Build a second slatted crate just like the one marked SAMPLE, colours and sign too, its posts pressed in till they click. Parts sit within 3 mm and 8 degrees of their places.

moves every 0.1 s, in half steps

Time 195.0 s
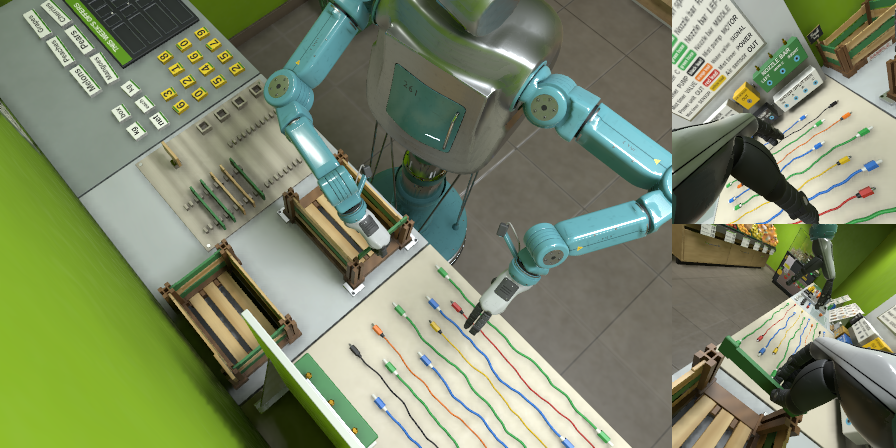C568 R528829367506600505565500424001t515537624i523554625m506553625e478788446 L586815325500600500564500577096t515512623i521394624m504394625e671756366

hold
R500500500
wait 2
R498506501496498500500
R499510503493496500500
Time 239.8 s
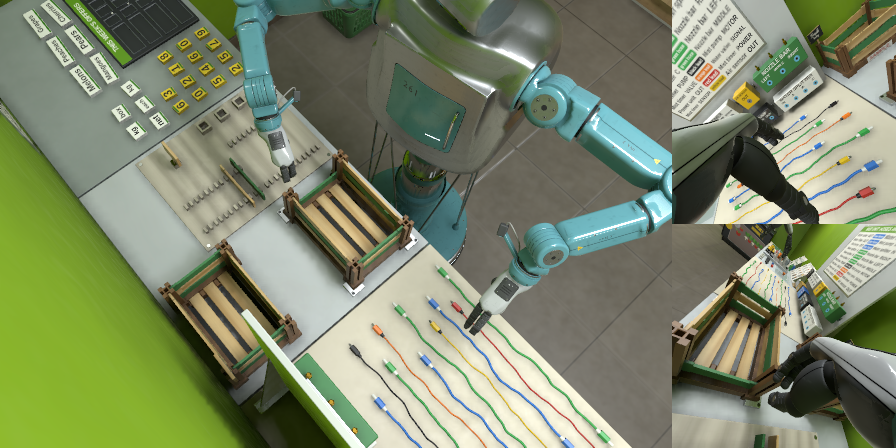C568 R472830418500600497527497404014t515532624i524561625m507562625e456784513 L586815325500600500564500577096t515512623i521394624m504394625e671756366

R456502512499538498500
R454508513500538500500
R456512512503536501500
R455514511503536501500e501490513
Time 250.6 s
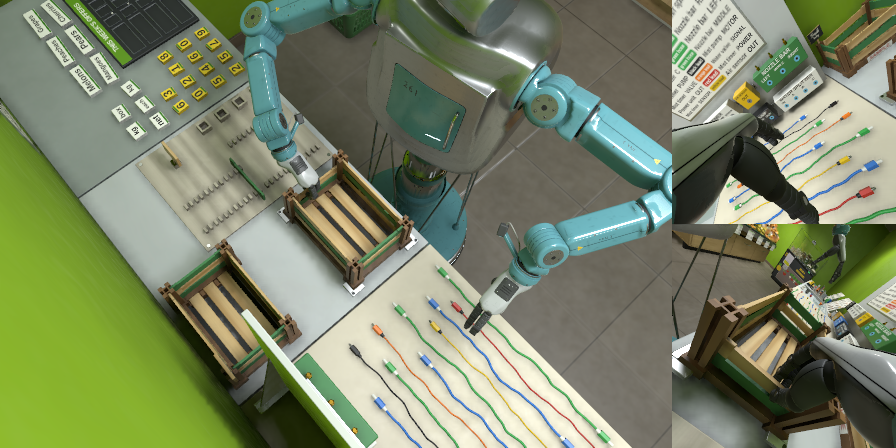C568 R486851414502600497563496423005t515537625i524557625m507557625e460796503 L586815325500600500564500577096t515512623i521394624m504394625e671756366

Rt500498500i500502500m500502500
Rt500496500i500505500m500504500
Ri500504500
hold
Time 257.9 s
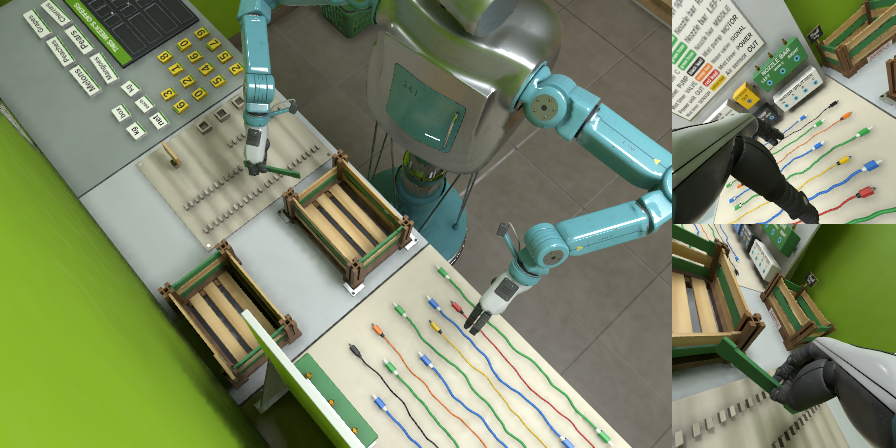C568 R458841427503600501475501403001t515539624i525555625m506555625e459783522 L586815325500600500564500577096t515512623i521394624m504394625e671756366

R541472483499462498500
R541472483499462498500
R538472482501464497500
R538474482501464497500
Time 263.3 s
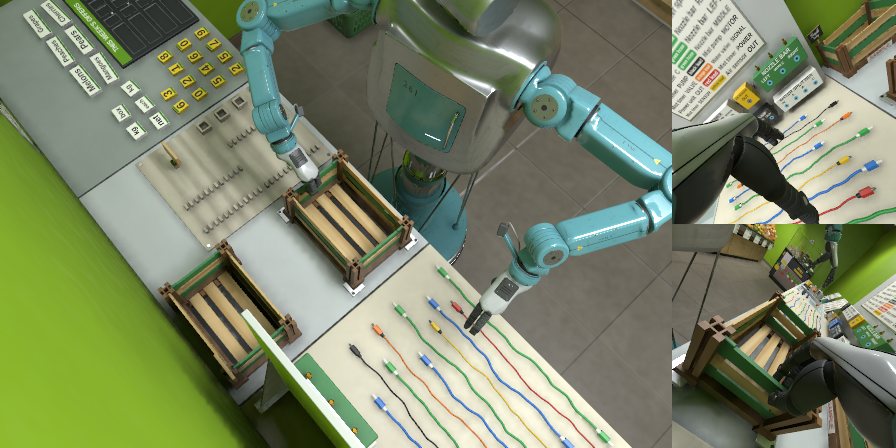C568 R486842414502600496562496422014t515532625i524561626m506562625e458792504 L586815325500600500564500577096t515512623i521394624m504394625e671756366

Rm501500500
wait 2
R500482500
R497462502500502500500t500498500i499502500m500502500
R475452508500512500500
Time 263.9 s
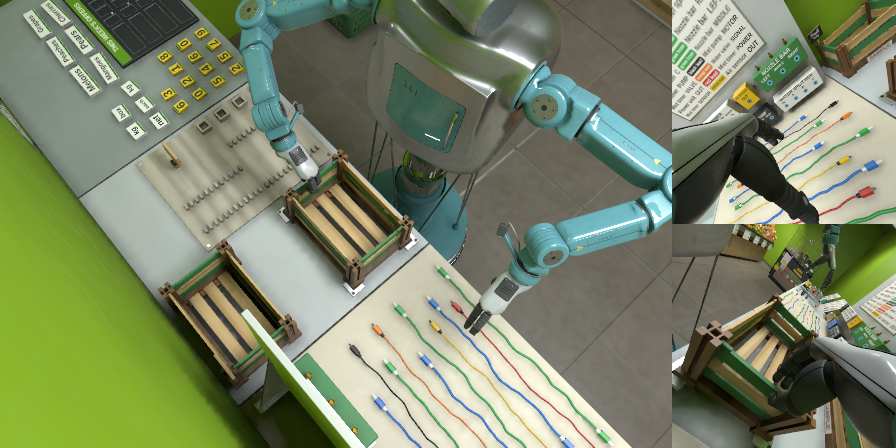C568 R486838414502600496562496421015t515532625i524562626m507562625e457791504 L586815325500600500564500577096t515512623i521394624m504394625e671756366

R449456516500524500500
R432470522500532500500
R424486525502536499500
R422496526502536499500
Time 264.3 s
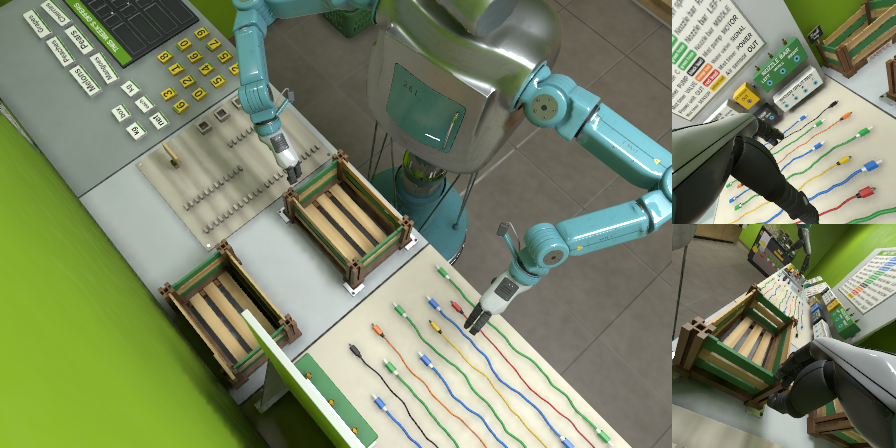C568 R473832418501600496544496410018t515530625i523563626m507563625e456785512 L586815325500600500564500577096t515512623i521394624m504394625e671756366

R421500524502536499500
R419502525500538500500
R419504525500538500500
R420506527503536501500
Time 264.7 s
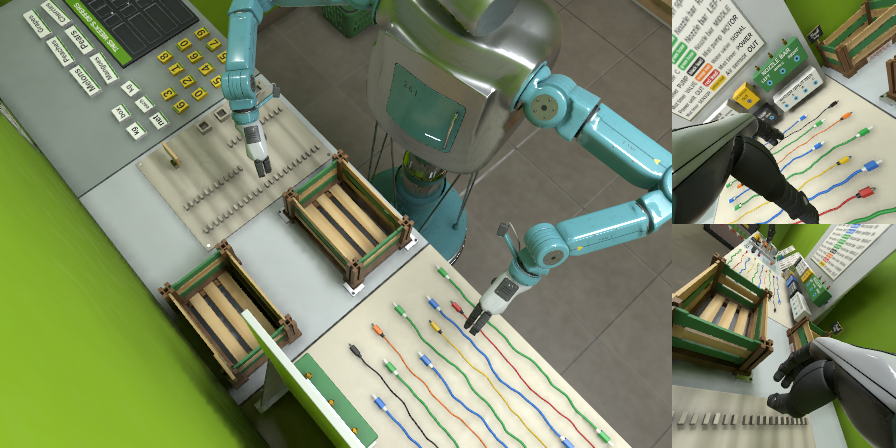C568 R456832424501600496517496402018t515530625i523563626m507563625e456780520 L586815325500600500564500577096t515512623i521394624m504394625e671756366

R421506524503536501500
R421508524500538500500
R422508526500538500500
R420508527501536502500
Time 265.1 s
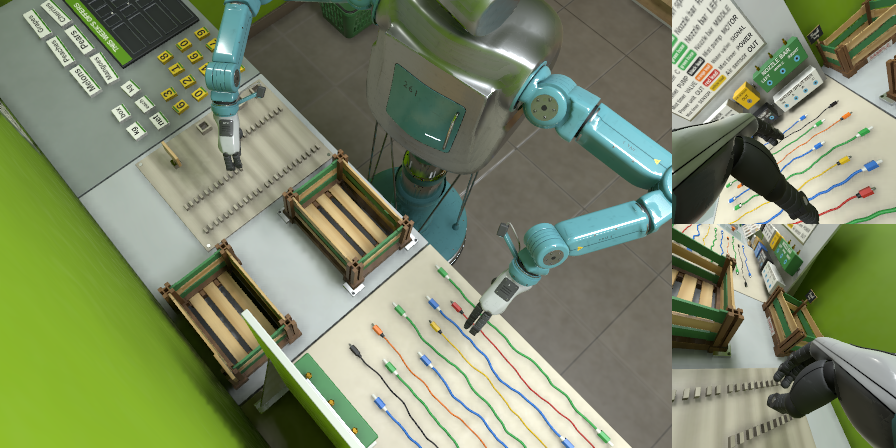C568 R439833429501600497490497401018t515530625i523563626m507563625e457778523 L586815325500600500564500577096t515512623i521394624m504394625e671756366

R421508524503536501500
R421512524502538499500
R421512524500538500500
R420512527501536502500
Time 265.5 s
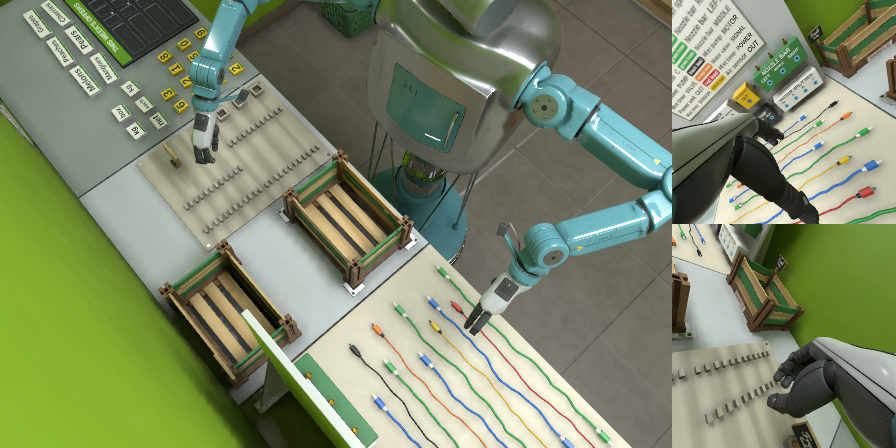C568 R422836434501600498464498407018t515530625i523563626m507563625e457778524 L586815325500600500564500577096t515512623i521394624m504394625e671756366

R422512526503536501500
R421516524503538501500e495504484
R421518524501538502500
R421518524501536502500
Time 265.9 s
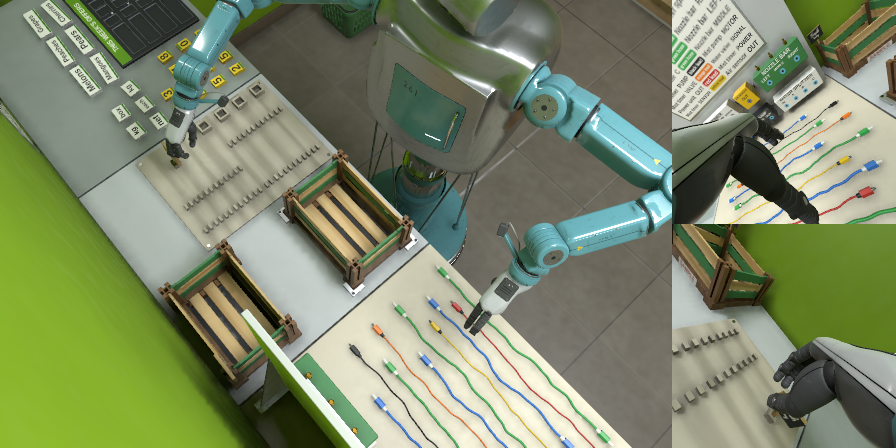C568 R405839439500600499440500420018t515530625i523563626m507563625e456779520 L586815325500600500564500577096t515512623i521394624m504394625e671756366

R425520522500534500500
R440522517500528500500
R462520511501518502500
R482512506501508502500
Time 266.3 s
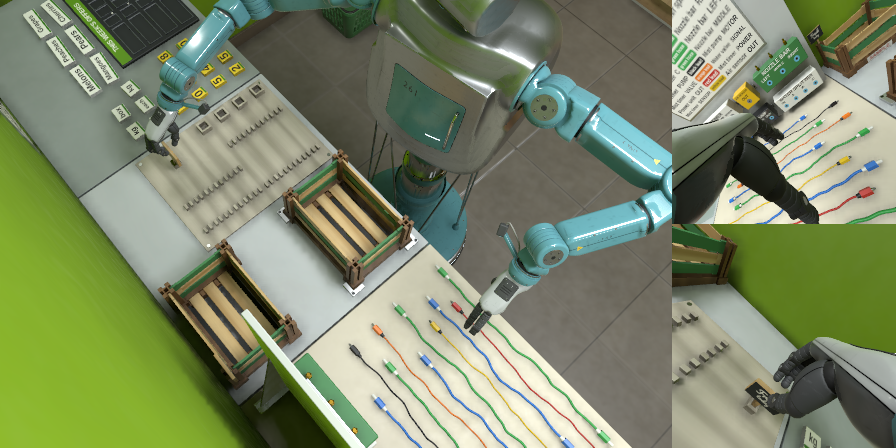C568 R393843443501600499425500434018t515530625i523563626m507563625e456782515 L586815325500600500564500577096t515512623i521394624m504394625e671756366

R494504501501504502500
hold
hold
R500500500
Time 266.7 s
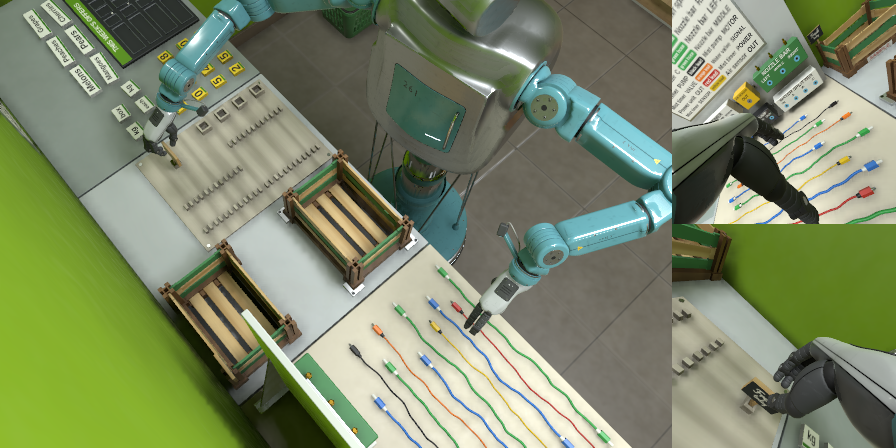C568 R392844443500600500424500435018t515530625i523563626m507563625e456783514 L586815325500600500564500577096t515512623i521394624m504394625e671756366

hold
hold
R501512502
R503522501500498500500
R503534501
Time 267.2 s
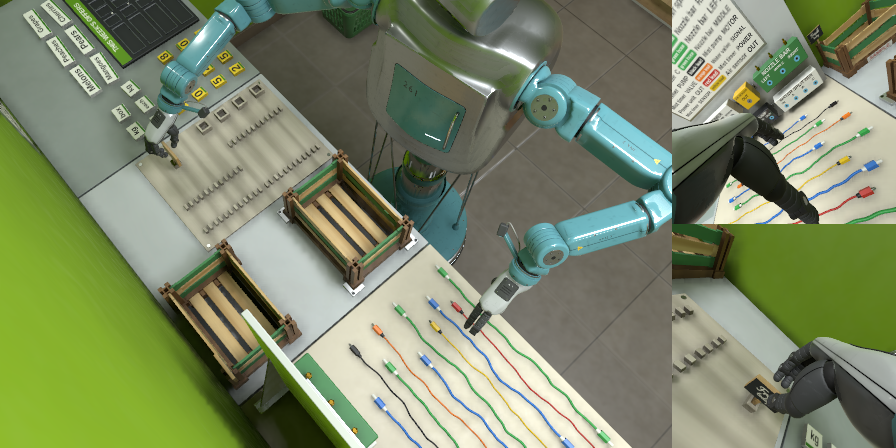C568 R392847443500600500424500435018t515530625i523563626m507563625e456784514 L586815325500600500564500577096t515512623i521394624m504394625e671756366

R500538500
R500536500
R500528500
R500514500
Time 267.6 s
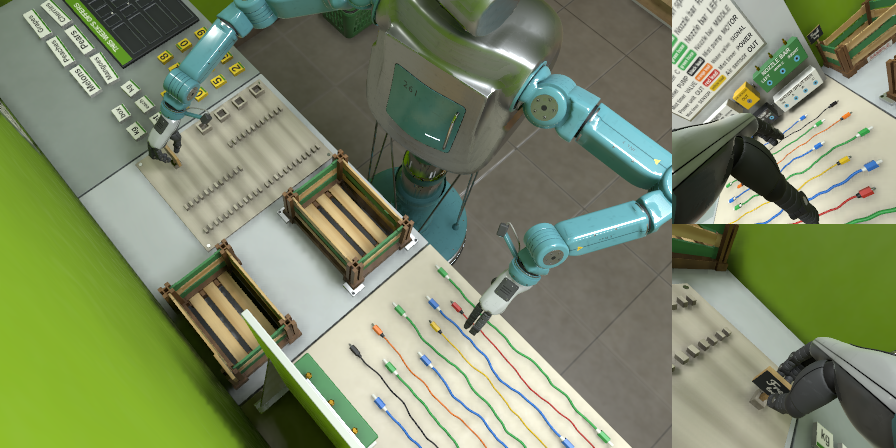C568 R392854444500600500424500435018t515530625i523563626m507563625e457787512 L586815325500600500564500577096t515512623i521394624m504394625e671756366

hold
hold
Rt500505500i500496500m500498500
Rt500507500i500494500m500495500
hold
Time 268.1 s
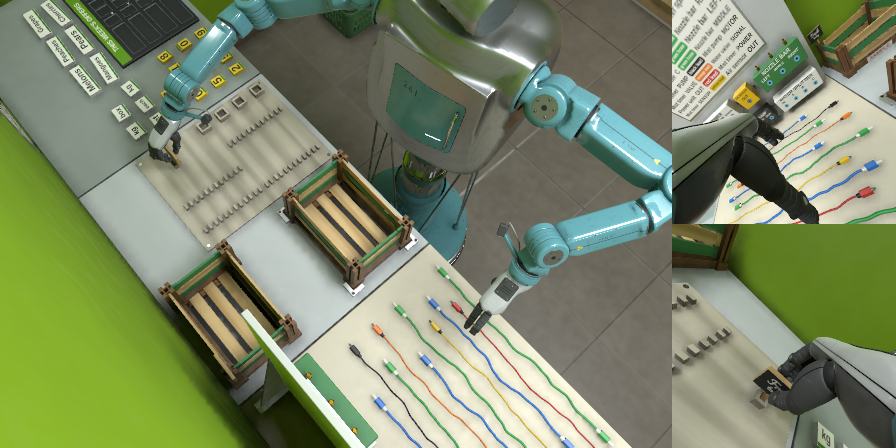C568 R392854444500600500424500435010t515535625i523559626m507560625e457787512 L586815325500600500564500577096t515512623i521394624m504394625e671756366

Rt500506499i500494499m500495500
Rt500506499i500494499m500495500
Rt500501500i500497500m500495500
Rt501507498i499498499m499498499
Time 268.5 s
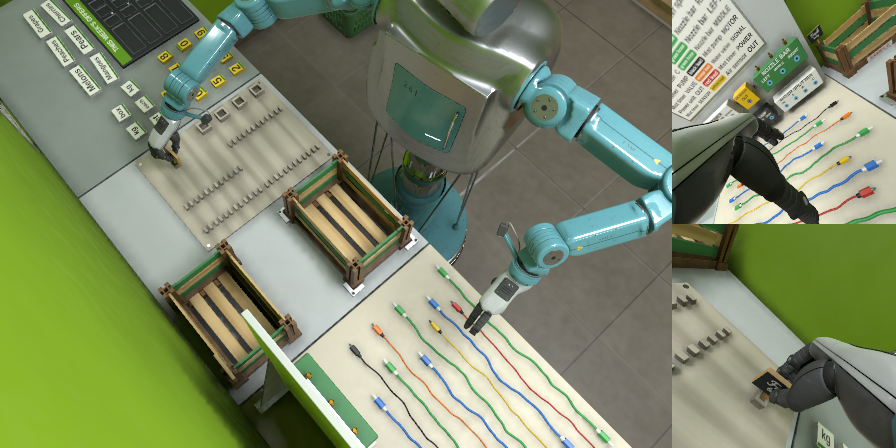C568 R392854444500600500424500435005t515536625i524556626m507556626e457787512 L586815325500600500564500577096t515512623i521394624m504394625e671756366

R500502500t502515495i499495498m499496497
Rt502521492i498492497m499494496
Rt502518493i498491497m500493496
Rt502518493i498490496m500491496
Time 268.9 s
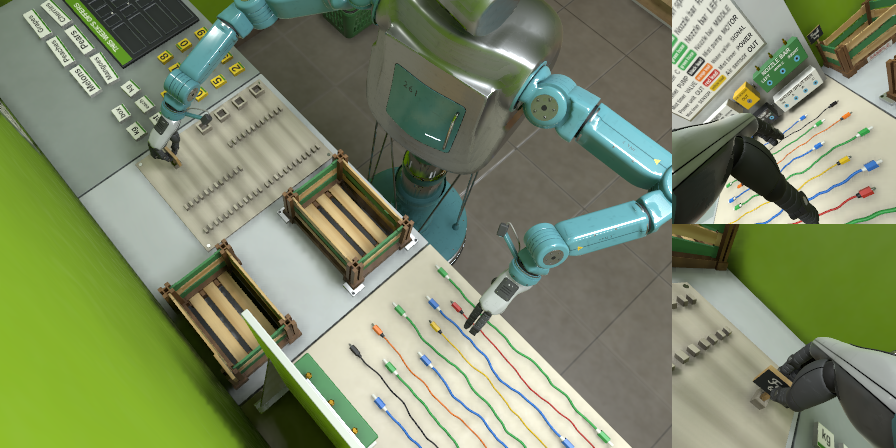C568 R392854444500600500424500435003t515539624i523556626m507557625e457787512 L586815325500600500564500577096t515512623i521394624m504394625e671756366

hold
hold
R500484500
R503466498
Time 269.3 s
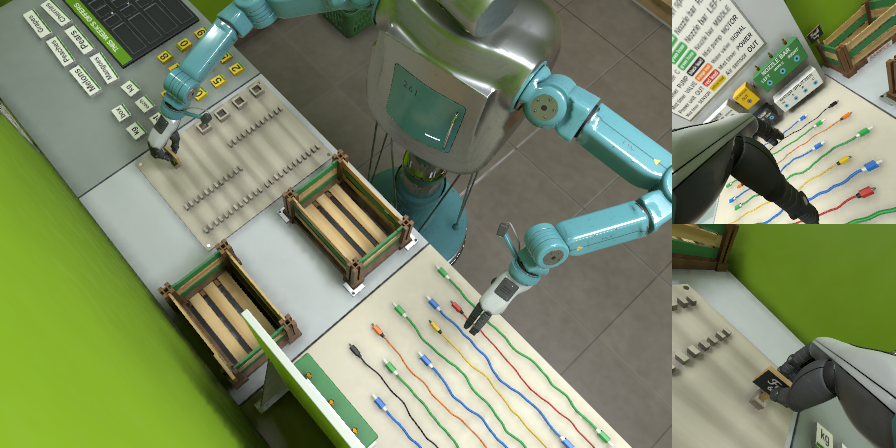C568 R392852443500600500424500435002t515539624i524556625m507557625e457787512 L586815325500600500564500577096t515512623i521394624m504394625e671756366

R521456485
R544456469
R567462453
R580468443
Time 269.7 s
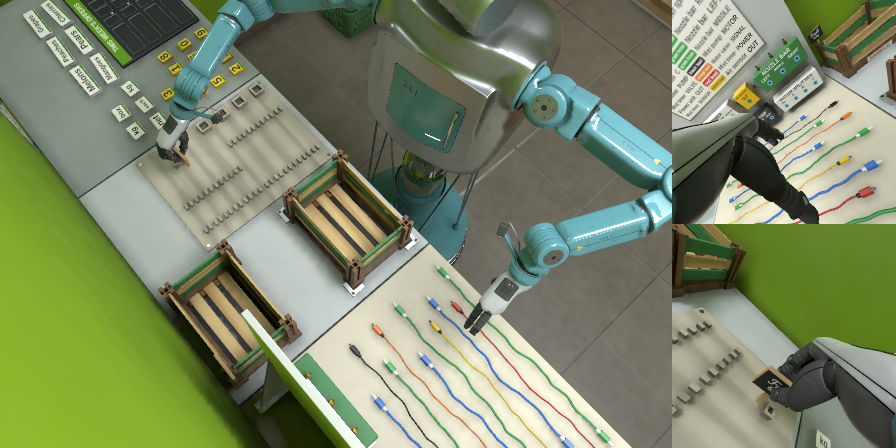C568 R403843436499600500424499435002t515539624i524556625m507557625e456784515 L586815325500600500564500577096t515512623i521394624m504394625e671756366

R587472439
R589474438e498506480
R589474438e497508472
R588476436e498516462
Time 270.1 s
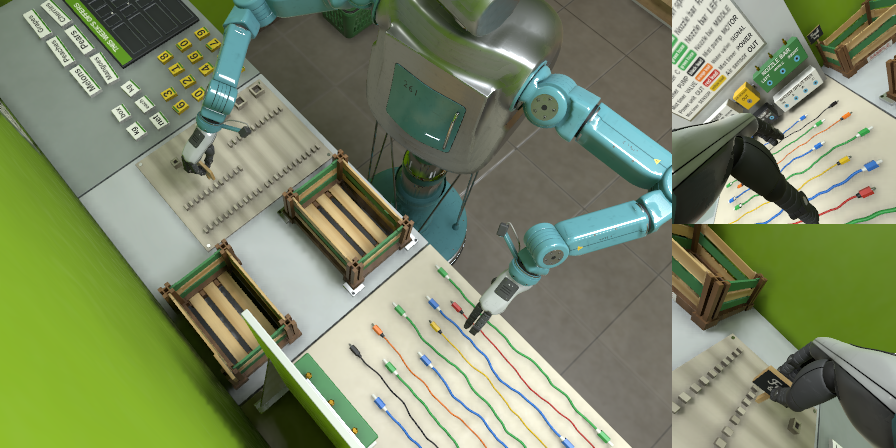C568 R422837423499600500424499435002t515539624i524556625m507557625e456785512 L586815325500600500564500577096t515512623i521394624m504394625e671756366

R589478438e499520456
R589478438
R589478438
R589478438
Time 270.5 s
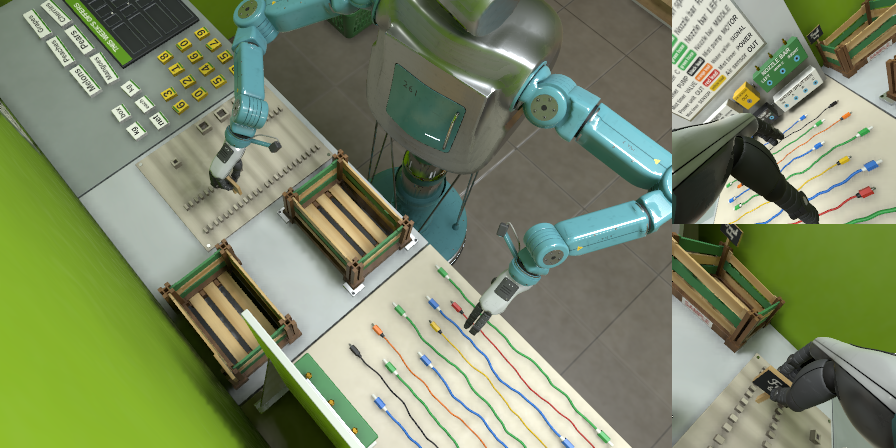C568 R441833410500600500424499435002t515539624i524556625m507557625e457790501 L586815325500600500564500577096t515512623i521394624m504394625e671756366

R589478438
R588478436
R589480435e518514417
R590480437e521510415
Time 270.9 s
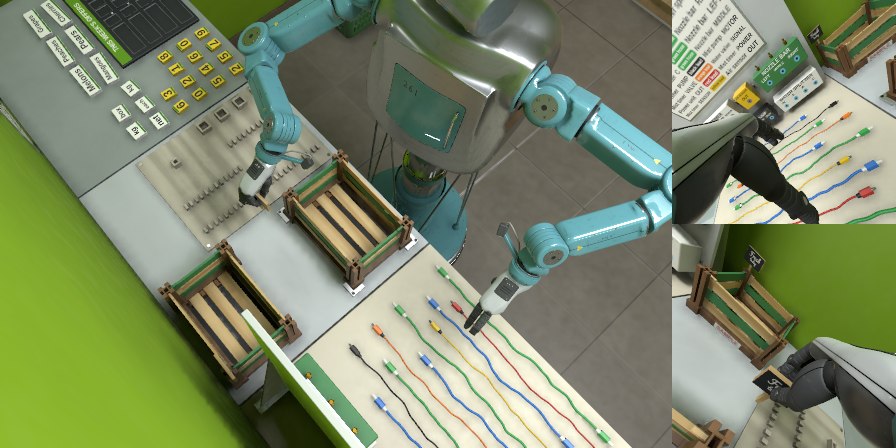C568 R460828396500600500424500435002t515539624i524556625m507557625e460794485 L586815325500600500564500577096t515512623i521394624m504394625e671756366

R589482438e528508414
R589482438e534506412
R589482438e540502411
R590482437e545500412
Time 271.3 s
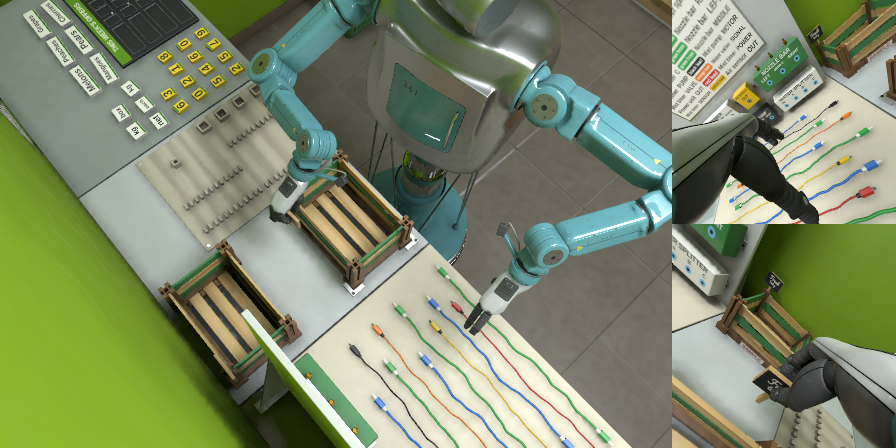C568 R479824383500600500424500435002t515539624i524556625m507557625e467796466 L586815325500600500564500577096t515512623i521394624m504394625e671756366

R589482438e551496414
R589484438e557490417
R590486437e562486421
R590484437e567482425
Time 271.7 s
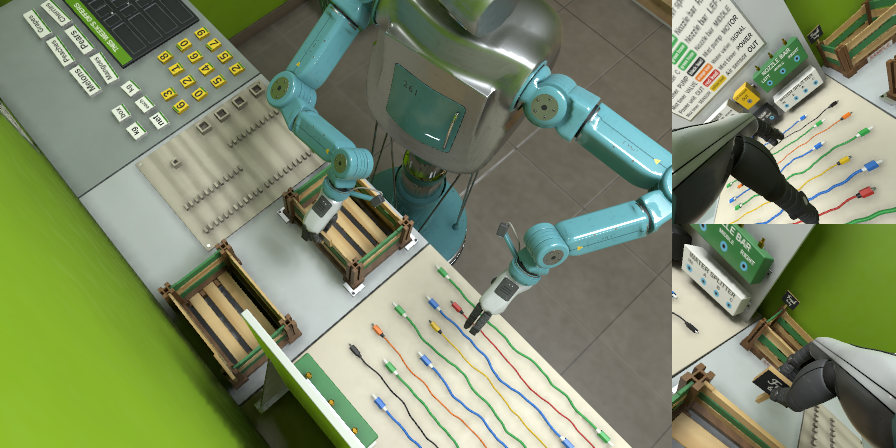C568 R498821370500600500424500435002t515539624i524556625m507557625e479794448 L586815325500600500564500577096t515512623i521394624m504394625e671756366

R589488438e569478428
R585490440e560464434
R567498453e543460451
R543502470e525466468
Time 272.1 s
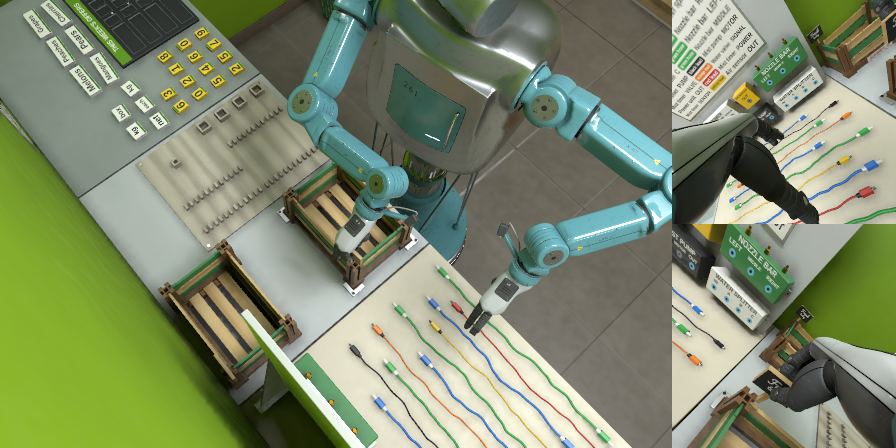C568 R514820358499600500424500435002t515539624i524556625m507557625e491787435 L586815325500600500564500577096t515512623i521394624m504394625e671756366

R521504485e510478485
Re500486493
R502500499
Re495490499
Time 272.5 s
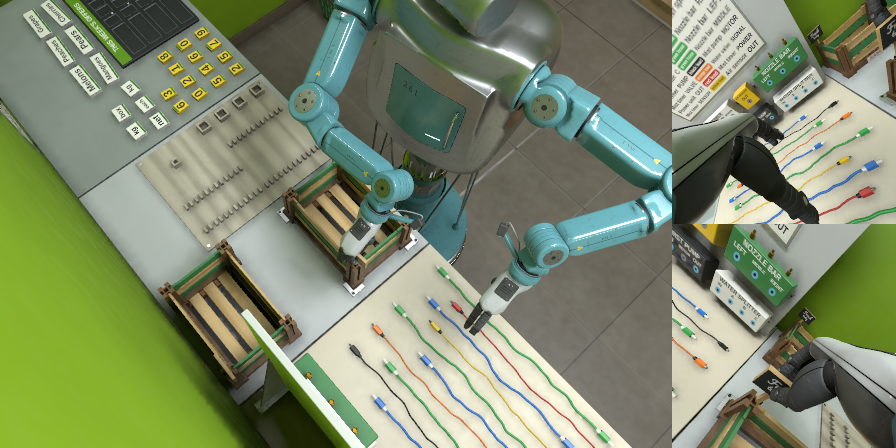C568 R516820357500600500424500435002t515539624i524556625m507557625e493784433 L586815325500600500564500577096t515512623i521394624m504394625e671756366

R500500500
R500500500500502500500
hold
R500500500
hold
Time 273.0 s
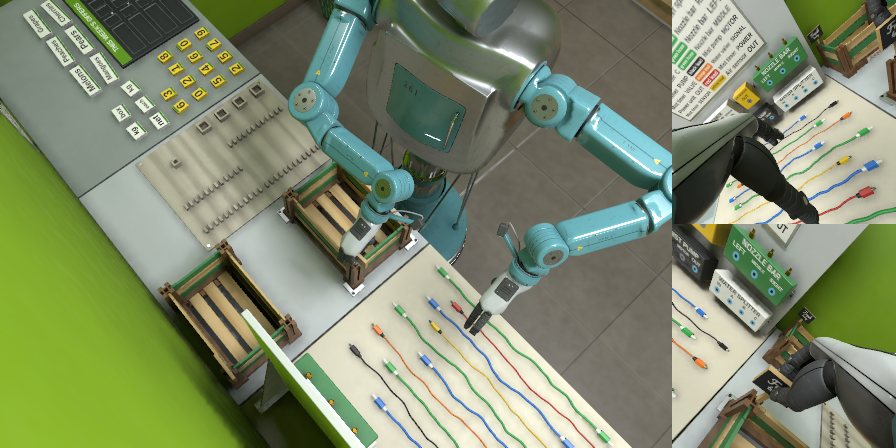C568 R516820357500600500424500435002t515539624i524556625m507557625e492783433 L586815325500600500564500577096t515512623i521394624m504394625e671756366

R500504500498508504500e501490495
R501510502495514508500e504484491
R503510501496510505500e503486493
R503510501e501490497
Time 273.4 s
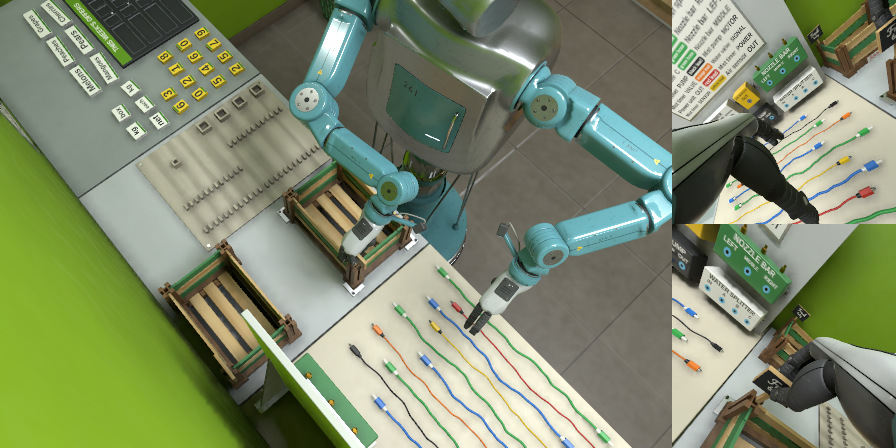C568 R516822357496600498420496440002t515539624i524556625m507557625e493780431 L586815325500600500564500577096t515512623i521394624m504394625e671756366

R500512500e499492498
R498512501e496492498
R500510500e496490498
Re498490497
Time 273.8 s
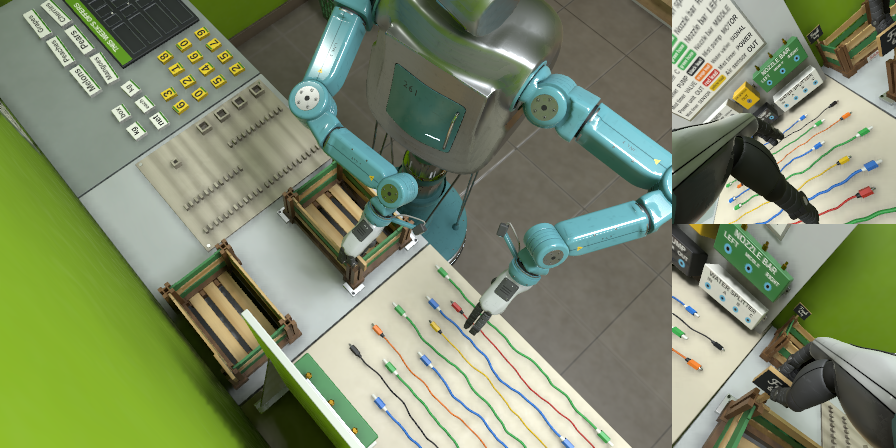C568 R516824357497600497420496440002t515539624i524556625m507557625e492778431 L586816325500600500564500577096t515512623i521394624m504394625e671756366

hold
Re498488497
hold
hold
